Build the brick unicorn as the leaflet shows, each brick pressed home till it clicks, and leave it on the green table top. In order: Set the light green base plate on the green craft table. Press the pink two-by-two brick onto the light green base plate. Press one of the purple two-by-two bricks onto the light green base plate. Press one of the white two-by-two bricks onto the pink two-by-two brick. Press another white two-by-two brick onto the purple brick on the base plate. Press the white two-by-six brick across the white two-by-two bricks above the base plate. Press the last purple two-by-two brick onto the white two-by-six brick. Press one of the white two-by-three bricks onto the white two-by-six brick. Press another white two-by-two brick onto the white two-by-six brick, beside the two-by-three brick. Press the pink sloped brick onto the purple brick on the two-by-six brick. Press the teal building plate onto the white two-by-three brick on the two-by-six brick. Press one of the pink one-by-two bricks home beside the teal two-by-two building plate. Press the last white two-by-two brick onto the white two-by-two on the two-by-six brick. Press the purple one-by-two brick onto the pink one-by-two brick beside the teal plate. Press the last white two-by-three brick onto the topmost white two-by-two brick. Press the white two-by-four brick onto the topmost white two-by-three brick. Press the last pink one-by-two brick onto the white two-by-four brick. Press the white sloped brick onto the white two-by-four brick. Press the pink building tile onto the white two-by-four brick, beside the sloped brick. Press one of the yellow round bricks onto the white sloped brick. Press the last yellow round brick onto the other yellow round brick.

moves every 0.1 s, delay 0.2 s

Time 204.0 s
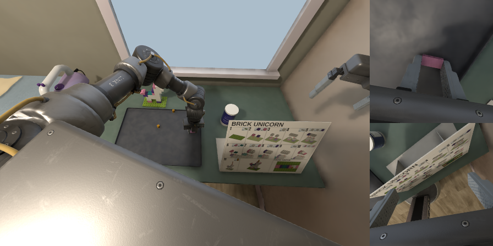C559 R613580318500600500592500461110e626498258 L511683345500600500599500513031e466573351 E523558

L489459514500490500500
L478457529500480500500e469466512
L469461542500471500500
L462466550500466500500
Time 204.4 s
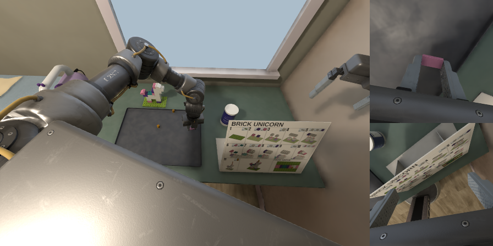C559 R613580318500600500592500461110e626498258 L509673347500600500598500519031e461566354 E523558

L460468552500464500500
L460469553500464500500
L461469553500464500500
L461469553500465500500
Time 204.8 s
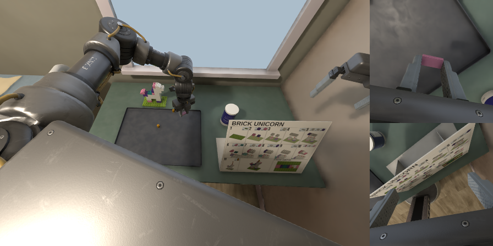C559 R613579318500600500592500461110e626497257 L496658365500600500582500558031e446555357 E523558

L460469552500465500500e481483499
L460470552500465500500
L462471551500466500500
L467481544500474501500
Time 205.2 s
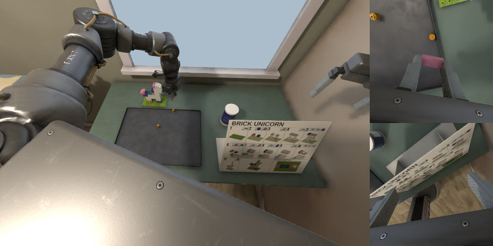C559 R613580318500600500592500461110e626498258 L481646385500600500546500589031e434550357 E523558

L474488537501482501500
L484502522
L493510509500497500500
L498510502500500500500
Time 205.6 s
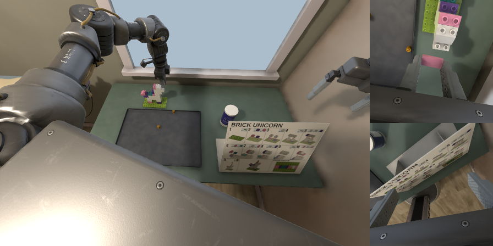C559 R614582318500600500592500461110e627499258 L468640403500600500510500599031e435549357 E523558

hold
L500501500
hold
hold
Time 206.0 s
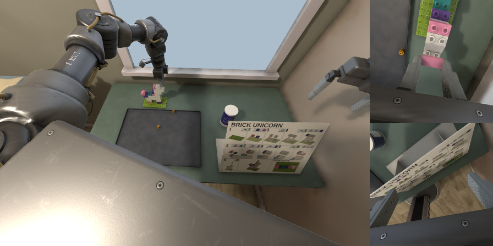C559 R613582318500600500592500461110e627499258 L466643406500600500508500600031e436551357 E523558

L502501499
L504503499
L503508499
L501513500
L498515500
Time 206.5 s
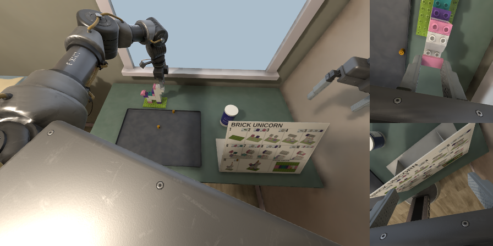C559 R613582318500600500592500461110e627499258 L467643405500600500508500600031e437551357 E523558

L498512501
L498508500
L499505500
L500502501
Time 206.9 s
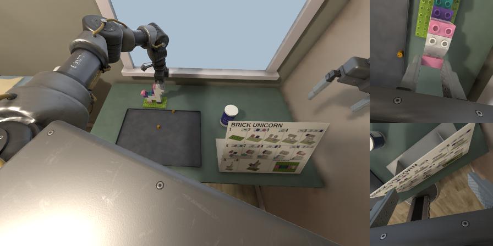C559 R613582318500600500592500461110e627499258 L466648406500600500508500600031e438555357 E523558

hold
L501500500
L500500498
L500500499
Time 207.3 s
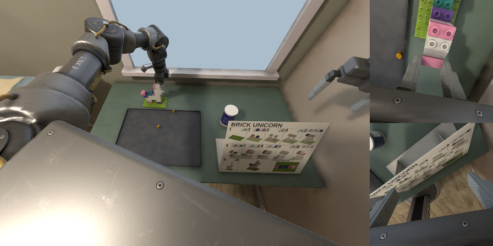C559 R613582318500600500592500461110e627499258 L466649406500600500508500600031e438556357 E523558

L499500501
L499500500
L498500499
L498502499
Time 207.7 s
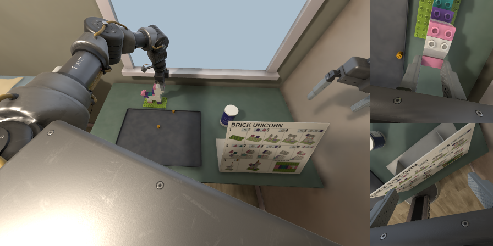C559 R613582318500600500592500461110e627499258 L466650406500600500508500600031e438556357 E523558

L497504500
L497505501
L496506501
hold
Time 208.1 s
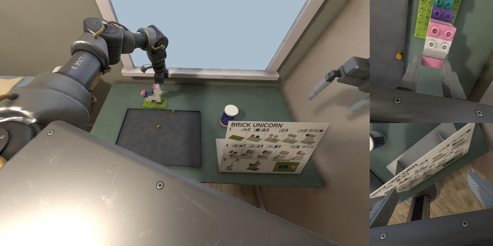C559 R613582318500600500592500461110e627499258 L466650406500600500508500600031e437556357 E523558

hold
L498502500
L498501500
L498500500
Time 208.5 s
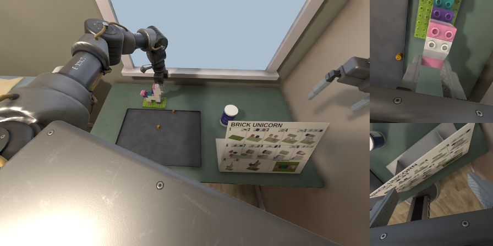C559 R613582318500600500592500461110e627499258 L465650406500600500508500600031e437556357 E523558

hold
hold
hold
L500500500500499500513
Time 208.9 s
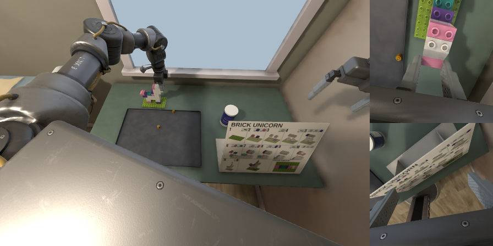C559 R613582318500600500592500461110e627499258 L465650406500600500508500600031e437556357 E523558

hold
L500500500500500500500
hold
L500499500
L500493500
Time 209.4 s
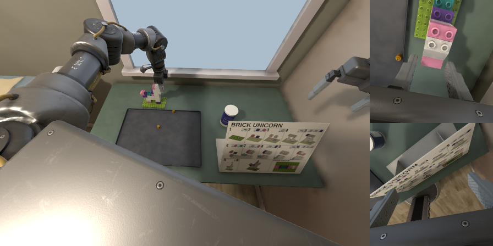C559 R613582318500600500592500461110e627499258 L465650406500600500507500600044e437556357 E523558

L500486499
L499475497
L499470491
L497480478500499500500
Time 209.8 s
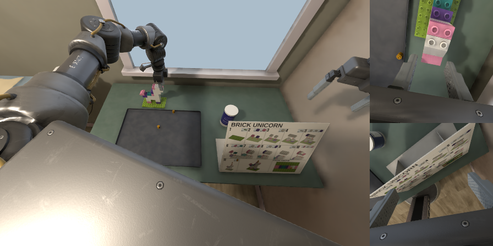C559 R613582318500600500592500461110e627499258 L465647406500600500507500600044e436555357 E523558

L496499465
L493520453e462506494
L493533446500499500500
L493540442
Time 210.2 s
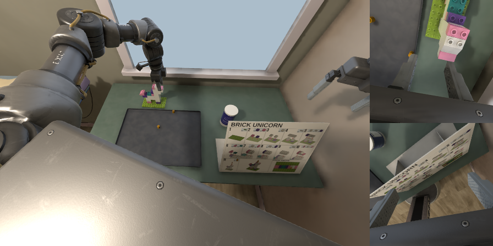C559 R613582318500600500592500461110e627499258 L464642396500600500507500600044e426550356 E523558

L493540441499499500500
L494539442499499500500
L494539443
L494538449500499499500
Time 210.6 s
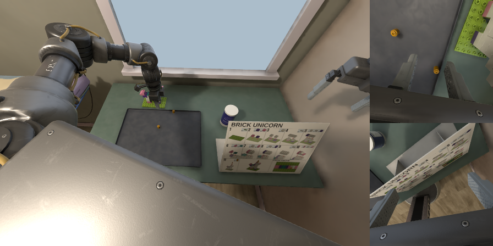C559 R613582318500600500592500461110e627499258 L461657374500600500505500600044e414557353 E523558

L495536459500499499500e493523493
L497528475
L499520489
L500511497
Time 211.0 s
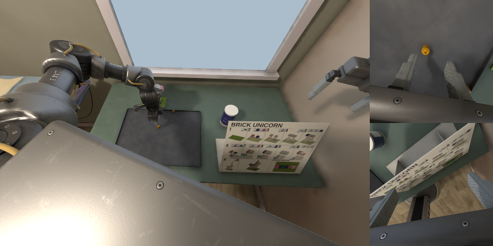C559 R614582318500600500592500461110e627499258 L459671356500600501504499600044e409567349 E523558

hold
hold
hold
hold
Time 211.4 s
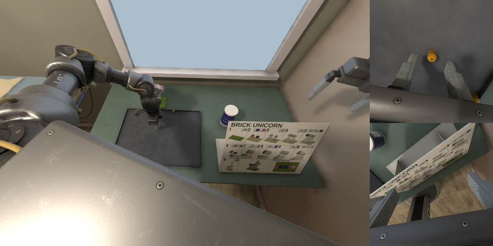C559 R613582318500600500592500461110e627499258 L459675354500600500504500600044e409570349 E523558

hold
L500500501
hold
hold
L500499500
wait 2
Re498503499 L500504500500503500488
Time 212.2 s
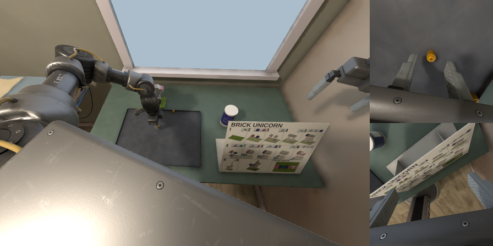C559 R613582318500600500592500461110e627499258 L459675355500600500504500600044e409570349 E523558

L500508500500505500500
L500515499500506500500
L500517500500504500500
L500518499
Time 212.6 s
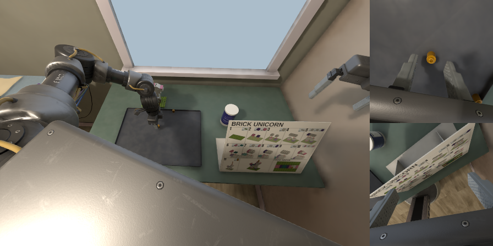C559 R614580318500600500592500461110e626498258 L459675355500600500508500600035e409570349 E523558

L500513500500501500500
hold
L500502500
hold
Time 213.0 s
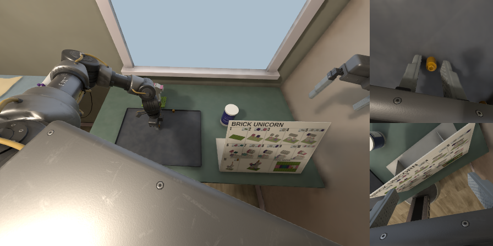C559 R613580318500600500592500461110e626498258 L459681354500600500511500599032e411574348 E523558

hold
L500500500500500500480
hold
hold
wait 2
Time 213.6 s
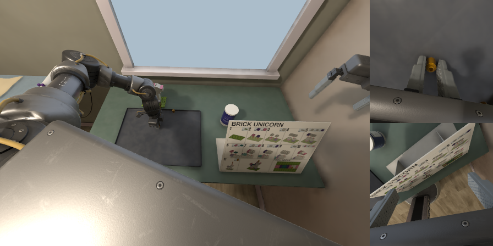C559 R613580318500600500592500461110e626498258 L459682355500600500511500599015e411574348 E523558

hold
L500500500500500500496
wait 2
L500493500
L500484501
L500469506
L499457513
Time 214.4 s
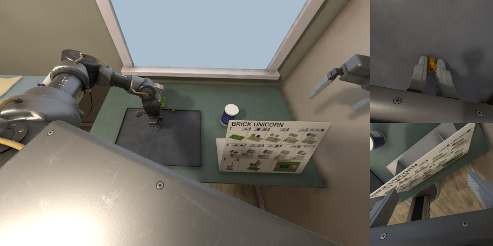C559 R613580318500600500592500461110e626498258 L459680355500600500511500599014e411574348 E523558

L498450529500499500500
L497450543e500465506
L496452554
L496453557500499501500
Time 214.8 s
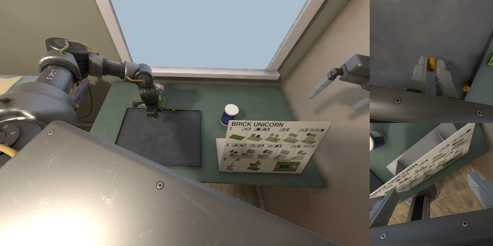C559 R613580318500600500592500461110e626498258 L458664362501600500511499599014e407565350 E523558

L496455557
L496455556500499500500
L496459554e525472508
L497465550e533473508
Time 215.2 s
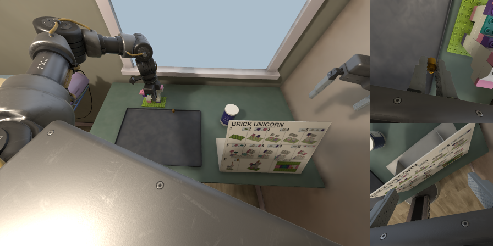C559 R613580318500600500592500461110e626498258 L457646384500600500510500600014e411553352 E523558

L498481541e533484507
L498499529501499501500
L498513515
L499516506
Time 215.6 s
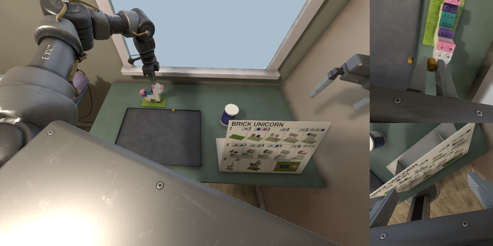C559 R613580318500600500592500461110e626497258 L456634402500600499509501600014e421543355 E523558

L499512501
hold
hold
hold
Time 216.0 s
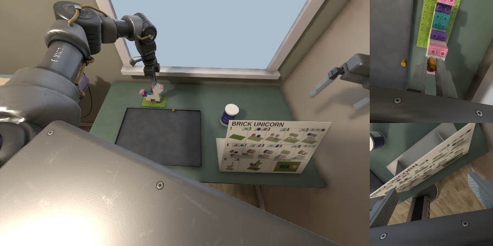C559 R614580318500600500592500461110e626497257 L455639404500600500509500600014e426547356 E523558

L500500499
L500501499
L500503499
L501505499
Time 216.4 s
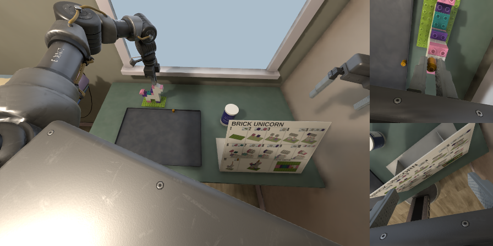C559 R613580318500600500592500461110e626497258 L455639404500600500509500600014e426547356 E523558

L501505500
L501504500
L501502500
L501501500
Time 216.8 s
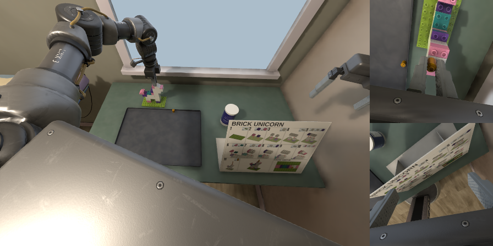C559 R613580318500600500592500461110e626497258 L456641404500600500509500600014e426548356 E523558

L500500501
L499500501
L498500500
L499500498
L500500498
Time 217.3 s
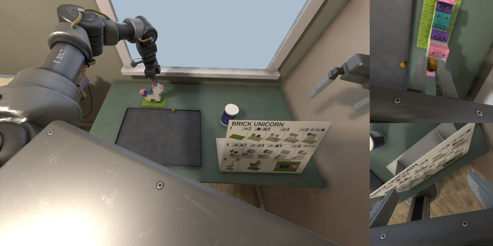C559 R613580318500600500592500461110e626497258 L456641405500600500509500600014e427548356 E523558

L502500499
L501500500
L500501501
L499503501
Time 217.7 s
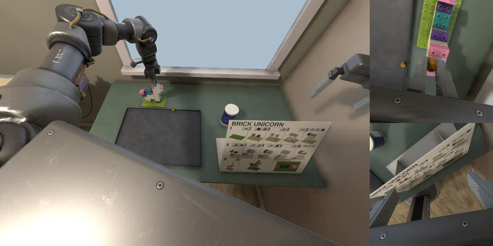C559 R614580318500600500592500461110e626497258 L456641404500600500508500600014e426548356 E523558

L499505500
L499505500
hold
hold
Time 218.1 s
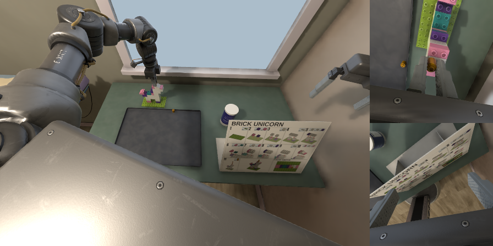C559 R613580318500600500592500461110e626497258 L455642405500600500509500600014e426549356 E523558

L499501500
hold
hold
L499500500500500500517
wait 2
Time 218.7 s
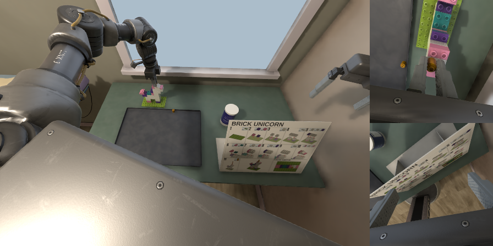C559 R613580318500600500592500461110e626497258 L456642404500600500509500600014e426549356 E523558

hold
L501497500
L501491500
L500479500
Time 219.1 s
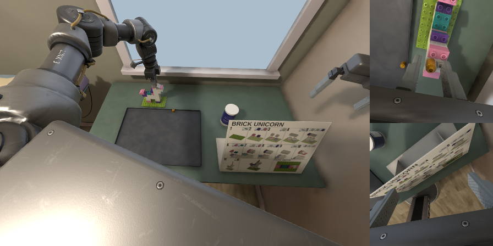C559 R613580318500600500592500461110e626497258 L455642404500600500509500600031e426549356 E523558

L500465500
L501457499
L504457496e497471497
L509474492e501477498
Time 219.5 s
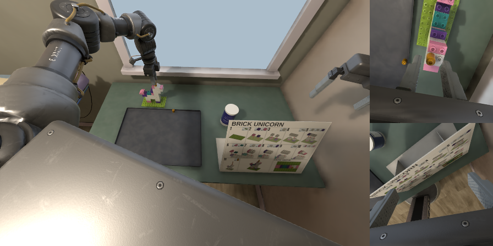C559 R613580318500600500592500461110e626497257 L455635404500600500509500600031e425545355 E523558

L516498488e505490500
L522524483499501500500
L526543480
L528553477
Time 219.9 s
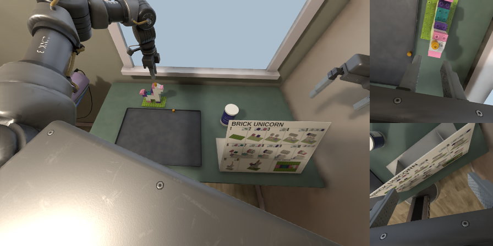C559 R613580318500600500592500461110e626498258 L459625402500600500509500600031e424536355 E523558

L530557476
L531556475500501500500
L530558475
L526555479
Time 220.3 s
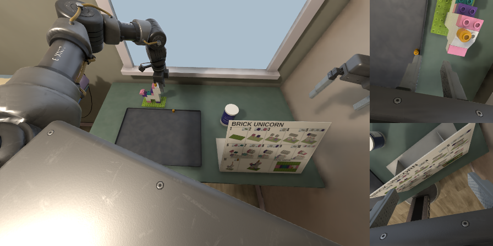C559 R613580318500600500592500461110e626498257 L469643393500600500509500600031e429547356 E523558

L519551485
L511541491
L505529496
L501517499
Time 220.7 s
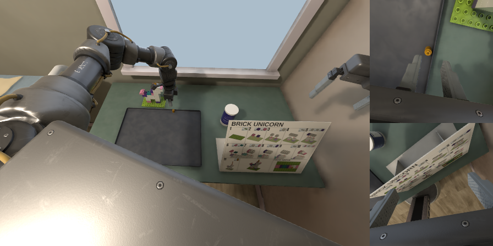C559 R613580318500600500592500461110e626498258 L478663386500600499510501599031e437562356 E523558

hold
hold
hold
L500502500
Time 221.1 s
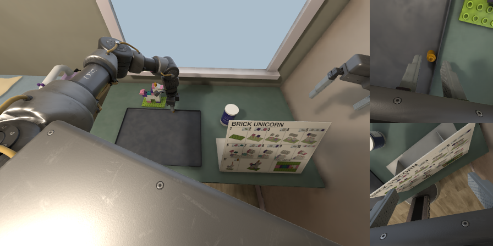C559 R613580318500600500592500461110e626498258 L481673384500600499510501599031e440568355 E523558

L500506500
L500512499
L500515499
L500513500
L500509500
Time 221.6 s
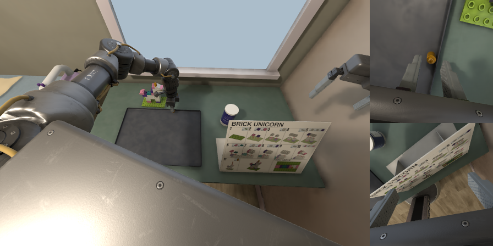C559 R613580318500600500592500461110e626498258 L481675384500600499510501599031e441570355 E523558

L500504500
hold
L500500500
hold
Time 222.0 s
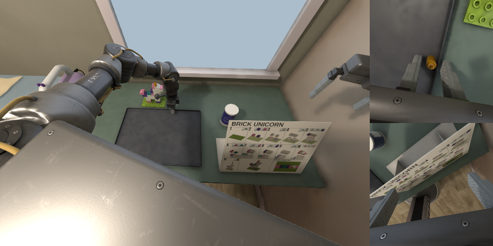C559 R613580318500600500592500461110e626498258 L481679384500600499510501599031e442573354 E523558

hold
L500500500500500500481
hold
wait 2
L500500500500500500496
